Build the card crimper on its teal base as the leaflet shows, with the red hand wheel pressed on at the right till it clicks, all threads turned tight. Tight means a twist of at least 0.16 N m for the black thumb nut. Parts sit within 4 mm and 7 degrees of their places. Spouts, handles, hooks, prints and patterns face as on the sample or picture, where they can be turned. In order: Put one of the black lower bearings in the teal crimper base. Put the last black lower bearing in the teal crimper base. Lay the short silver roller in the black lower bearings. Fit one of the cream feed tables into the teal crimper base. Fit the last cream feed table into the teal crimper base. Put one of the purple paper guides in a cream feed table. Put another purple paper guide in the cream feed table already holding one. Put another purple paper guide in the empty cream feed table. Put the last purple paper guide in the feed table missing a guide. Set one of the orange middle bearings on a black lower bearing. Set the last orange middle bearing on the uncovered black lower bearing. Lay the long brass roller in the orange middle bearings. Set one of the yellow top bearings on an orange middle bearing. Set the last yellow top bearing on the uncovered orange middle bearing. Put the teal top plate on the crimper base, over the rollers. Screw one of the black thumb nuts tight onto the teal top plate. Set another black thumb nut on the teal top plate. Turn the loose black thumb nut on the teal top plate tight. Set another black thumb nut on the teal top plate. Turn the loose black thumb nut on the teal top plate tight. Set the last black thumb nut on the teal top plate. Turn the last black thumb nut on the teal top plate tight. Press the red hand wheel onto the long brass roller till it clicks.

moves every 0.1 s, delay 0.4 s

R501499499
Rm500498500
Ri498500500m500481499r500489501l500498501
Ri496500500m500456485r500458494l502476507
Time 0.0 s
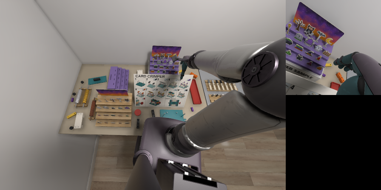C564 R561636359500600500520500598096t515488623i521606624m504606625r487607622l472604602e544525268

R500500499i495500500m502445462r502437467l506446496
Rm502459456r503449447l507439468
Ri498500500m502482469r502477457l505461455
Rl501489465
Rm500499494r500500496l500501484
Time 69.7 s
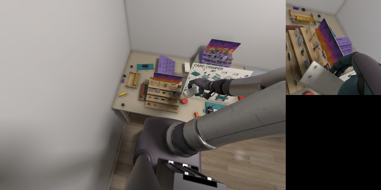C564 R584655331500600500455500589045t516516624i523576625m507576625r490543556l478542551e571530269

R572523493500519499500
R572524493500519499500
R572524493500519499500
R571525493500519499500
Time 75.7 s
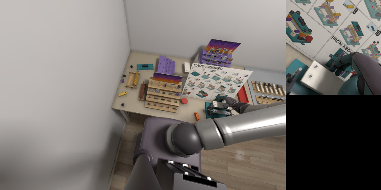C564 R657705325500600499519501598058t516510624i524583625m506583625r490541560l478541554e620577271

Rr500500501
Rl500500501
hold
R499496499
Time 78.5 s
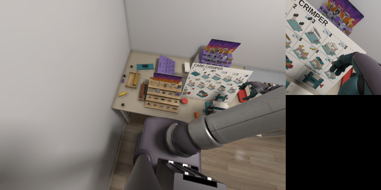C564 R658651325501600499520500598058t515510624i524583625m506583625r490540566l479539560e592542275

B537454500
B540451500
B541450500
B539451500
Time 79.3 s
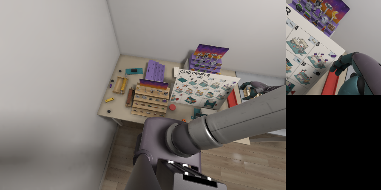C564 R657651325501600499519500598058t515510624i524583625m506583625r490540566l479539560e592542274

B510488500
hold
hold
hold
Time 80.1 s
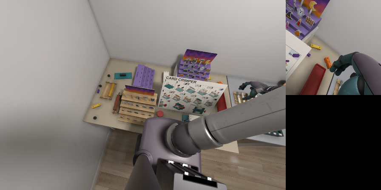C564 R657651325501600499519500598058t515510624i524583625m506583625r490540566l479539560e591542274

hold
R499493499
R498485500
R492472504500503500500
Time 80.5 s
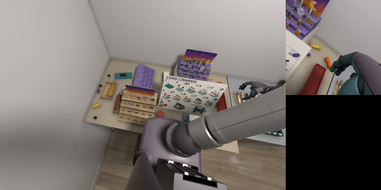C564 R657651325501600499519501598058t515510624i524583625m506583625r490540566l479539560e592543275

R484461509500506500500
R471458519500511500500
R458460528500516500500
R448466535500520500500
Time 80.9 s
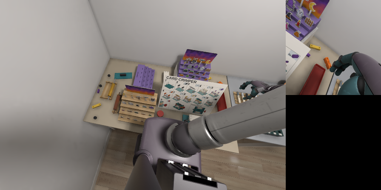C564 R657649325501600499519500598058t515510624i524583625m506583625r490540566l479539560e591542275

R443470538500522500500
R442472539500523500500
R442474539501523500500
R444477538501523500500
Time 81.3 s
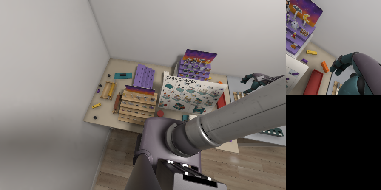C564 R649637331500600499531501595058t515510624i524583625m506583625r490540566l479539560e580535275

R447481537501522500500
R448486536501521500500
R449491536501520500500e465499508
R448496536501521500500e469501511
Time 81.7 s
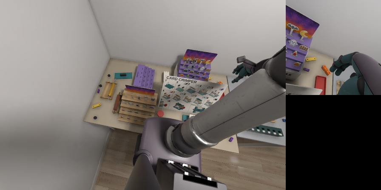C564 R632629343500600499553501585058t515510624i524583625m506583625r490540566l479539560e562529276

R445502538501522500500
R443508540501523500500
R442516541501524499500
R442523541501524499500
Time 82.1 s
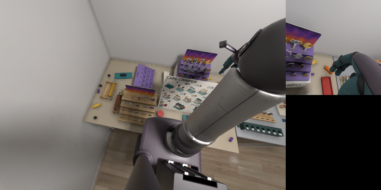C564 R616625354500600499570501571058t515510624i524583625m506583625r490540566l479539560e548527278

R445530539501523499500
R447537536501522500500
R450542534500521500500
R451546533500520500500
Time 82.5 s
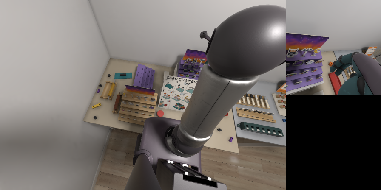C564 R599628367499600499585501552058t515510624i524583625m506583625r490540566l479539560e538529285

R452548532500519500500
R453549532501519500500
R453549531501519500500
R454550531501519500500
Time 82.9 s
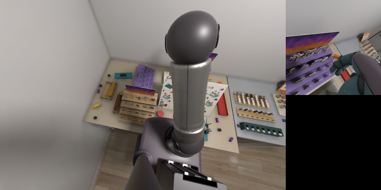C564 R583639378500600500595500531058t515510624i524583625m506583625r490540566l479539560e523538300

R455551530500518500500
R458553529500517501500
R463558525500515501500
R469562520500513501500
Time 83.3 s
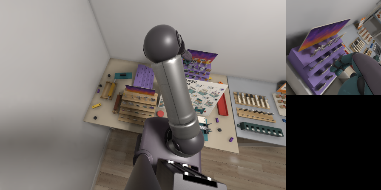C564 R569654389500600500599500511058t515510624i524583625m506583625r490540566l479539560e512552313

R478563514500509500500
R485559509500506500500
R493547504
R497534501
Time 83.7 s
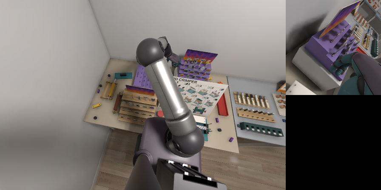C564 R556671398500600500600500493058t515510624i524583625m506583625r490540566l479539560e506569324

R500519499
R500509499
hold
hold
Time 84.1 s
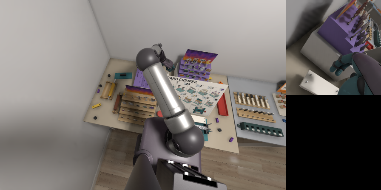C564 R551688401501600499599499486058t515510624i524583625m506583625r490540566l479539560e504586331

hold
hold
hold
R502499498
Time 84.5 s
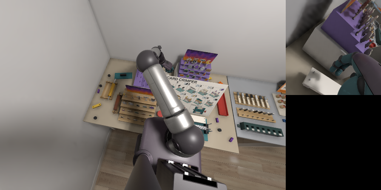C564 R551692401500600500599500486058t515510624i524583625m506583625r490540566l479539560e504589332

hold
R503499498
R502499499
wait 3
R503503498t500498500i500503500m500502500
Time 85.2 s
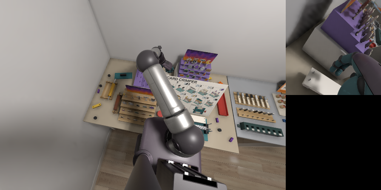C564 R551692401500600500599500486058t515510624i524583625m506583625r490540566l479539560e504589332

R505509497501499500500
R510519496i500502500
R512528496
R512532496500499500500
R509531497
R506525498
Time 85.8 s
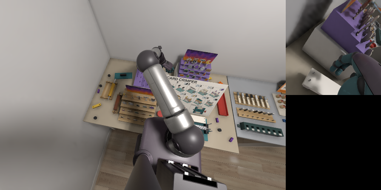C564 R552693401500600500599500486061t515509624i524585625m507585625r490540566l479539560e505589333

R504519498
R502512498
hold
hold
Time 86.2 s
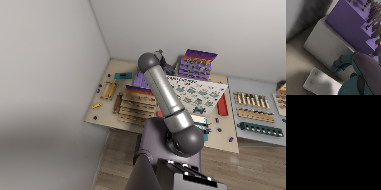C564 R555702400500600500599500487062t515508624i524585625m507585625r490540566l479539560e506595334

hold
hold
Rt500506500i500495500m500495500
hold
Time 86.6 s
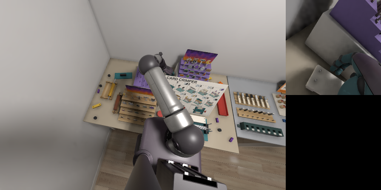C564 R555707400500600500599500488062t515508624i524585625m507585625r490540566l479539560e506599335

Ri500495500m500495500
Rt499504500i500495500m500495500
Rt499504500i500495500m500495500
Rt500504500i500495500m500495500
Rt500501500i500499500m500499500
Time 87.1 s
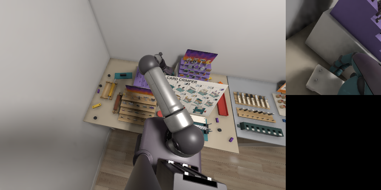C564 R555707400500600500599500488054t516512624i524582625m506582626r490540566l479539560e506599335

Rt501507500i500497500m500497499r500500499l500500499
Rt501513498i499495499m500494498r500500497l501500497
Rt501517498i499493499m500493498
Rt501516497r500500497
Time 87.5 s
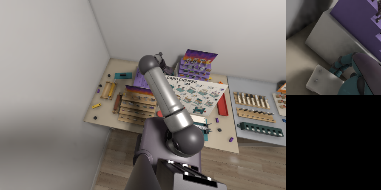C564 R555707400500600500599500488048t515514624i524577626m507577626r490540566l479539560e506599335

Rt501517497i499491499m499491498r500500497l500500498
Rl500500498
Rr500500497l500500498
Rr500500497l501501498
hold
Rm500491498r500501497l500501498
R501498499
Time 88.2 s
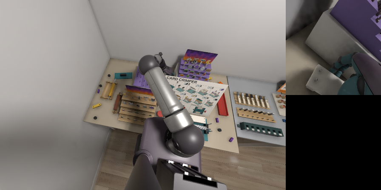C564 R555707400500600500599500488045t515517624i523577626m506577625r490540561l479539555e506599335

R501493499
R501485499r499501499l500501499
R501469499
R500454499
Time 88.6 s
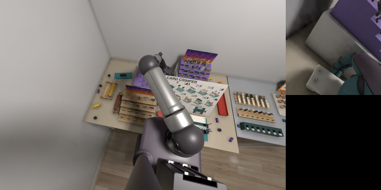C564 R555707400500600500599500488045t515517624i523577626m506577625r491541558l479540553e506599335

R501439499t500516497r500501499l500501499
R501430499
R501426498
R500424498
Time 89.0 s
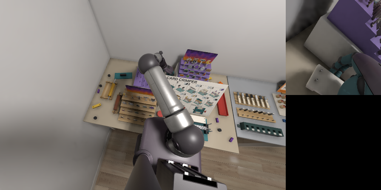C564 R555702400500600500599500488045t515517624i523577626m506577626r490542557l478541552e506596335

R501423498
R502423497
R503424492500502500500
R505426486500504500500
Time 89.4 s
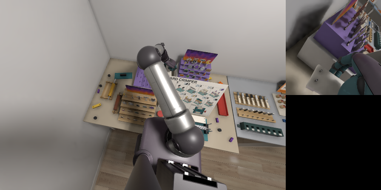C564 R555681400500600500599500488045t515516624i523576626m506576626r490542556l478542551e505583331

R509430475500508500500
R514436464500512500500
R518446452500517500500
R521457443500520501500
